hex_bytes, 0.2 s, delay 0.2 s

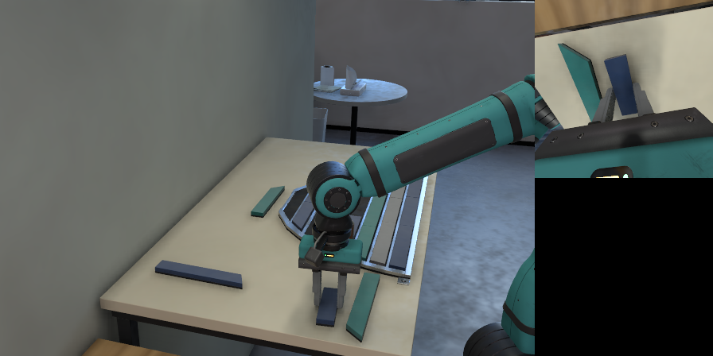R 113 626 951, 0 100 0, -98 0 22, 32. Camera 1449, 0 37 93, 100 1 0

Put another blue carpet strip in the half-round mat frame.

7457F1731800800800CC4
